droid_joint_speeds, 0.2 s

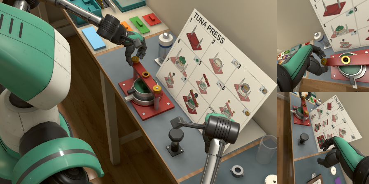R joints 60 66 -31 117 91 -80 -7, 465 -218 170, 0 -1 -100, 64 76 -1, 34, tips 15 22 124, 23 71 126, 6 71 125, -10 40 66, -21 39 60. L joints 129 66 -116 131 64 -82 90, 462 228 124, 0 -2 -100, -92 -40 0, 33, tips 15 -23 124, 24 -71 125, 7 -71 125, -10 -40 66, -22 -39 60. Torso joints 228. Base. Camera 19 -672 1041, 30 60 -74, 89 -46 -1

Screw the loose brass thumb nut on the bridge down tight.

[-0.03, 0.01, -0.01, 0.01, -0.01, 0.02, 0.00, 0.65, 0.000, 0.000, 0.000, 0.000, 0.000, 0.000, 0.000, 0.000, 0.000, 0.000, 0.000, 0.000, 0.000, 0.000, 0.000, -0.24, -0.88, 0.14, -0.53, 0.53, -1.17, 2.13, 0.66, 0.000, 0.000, 0.000, 0.000, 0.000, 0.000, 0.000, 0.000, 0.000, 0.000, 0.000, 0.000, 0.000, 0.000, 0.000, 0.009, 0.000, 0.000, 0.00]
